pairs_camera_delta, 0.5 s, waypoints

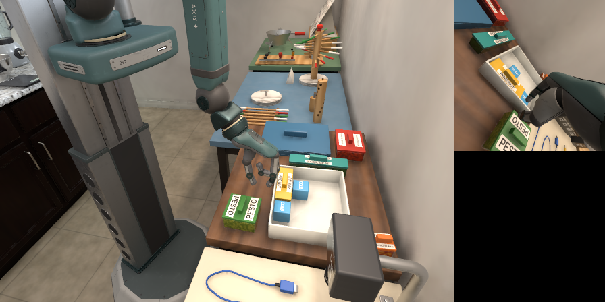R 85 75 656, 2 93 38, 96 9 -26, 12, tips 15 28 124, 15 66 125, 7 43 72. Base. Camera 538, -7 -81 -58

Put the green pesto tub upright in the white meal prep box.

position x=-48 y=+34 z=-18 rotation rx=-3.8 ry=+0.3 rz=+2.5 grip=+1 thumb thumb_x=+0 thumb_y=+0 thumb_z=+0 index index_x=+0 index_y=+0 index_z=+0 middle middle_x=+0 middle_y=+0 middle_z=+2 | base forward=+0 left=+0 turn_left=+0.0
